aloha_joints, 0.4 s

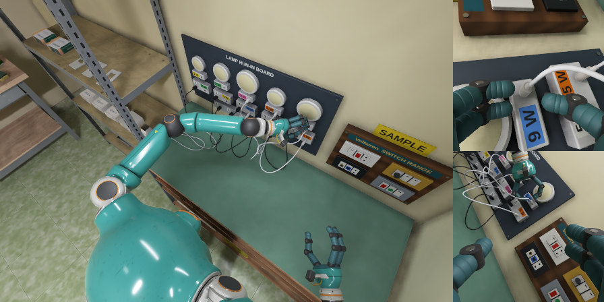R joints 50 130 -87 131 68 65 44, 381 -367 259, 80 60 7, 27 -46 85, 79, tips 0 -48 146, 12 47 147, -12 48 147. L joints 107 34 -73 75 47 -30 44, 707 -138 289, 70 -63 -33, -19 28 -94, 26, tips 0 21 130, 12 -21 131, -12 -23 131. Torso joints 436. Base. Camera 92 -286 1024, 40 39 -83, 61 -79 -7
[1.872, 0.587, -1.267, 1.309, 0.819, -0.528, 0.765, 0.21, 0.000, 0.021, 0.130, 0.012, -0.021, 0.131, -0.012, -0.023, 0.131, 0.868, 2.266, -1.516, 2.287, 1.185, 1.143, 0.766, 0.63, 0.000, -0.048, 0.146, 0.012, 0.047, 0.147, -0.012, 0.048, 0.147, 0.436, 0.000, 0.000, 0.000]

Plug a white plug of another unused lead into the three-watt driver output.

[1.846, 0.766, -1.217, 1.642, 0.733, -0.668, 0.903, 0.21, 0.000, 0.022, 0.130, 0.012, -0.021, 0.131, -0.012, -0.022, 0.131, 0.869, 2.271, -1.515, 2.288, 1.185, 1.145, 0.768, 0.63, 0.000, -0.048, 0.146, 0.012, 0.048, 0.147, -0.012, 0.047, 0.146, 0.435, 0.000, 0.000, 0.000]
